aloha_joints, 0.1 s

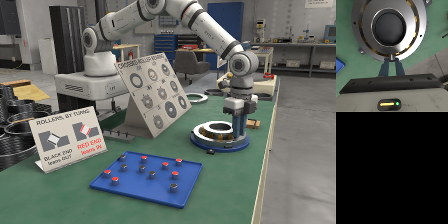R joints 4 64 63 0 52 -165, 754 -52 55, 1 0 -100, 33 94 1, 17. Torso joints 603. Base. Camera 1012 -834 389, -54 78 -31, 83 56 -1
[0.076, 1.121, 1.100, 0.006, 0.913, -2.880, 0.15, 0.603, 0.000, 0.000, 0.000]

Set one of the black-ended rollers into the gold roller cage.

[0.074, 1.120, 1.124, 0.006, 0.890, -2.879, 0.11, 0.603, 0.000, 0.000, 0.000]
